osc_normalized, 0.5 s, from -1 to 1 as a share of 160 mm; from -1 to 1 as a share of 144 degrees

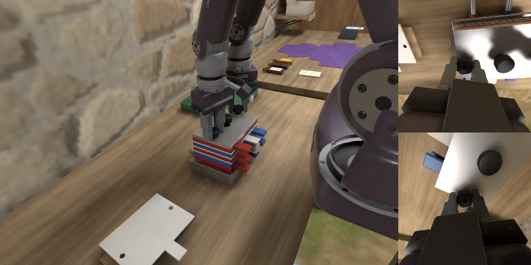R 394 -122 968, 0 0 -100, 78 63 0, 32. L 393 22 968, 0 0 -100, -27 -96 0, 31. Base. Camera 109 478 1324, 49 -67 -56, -83 -55 -6

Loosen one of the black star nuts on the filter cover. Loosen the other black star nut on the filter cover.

[-0.003, 0.000, 0.002, 0.001, 0.001, 0.013, 0.07, -0.001, 0.002, 0.003, -0.001, -0.001, 0.009, -0.07, 0.000, 0.000, 0.000]
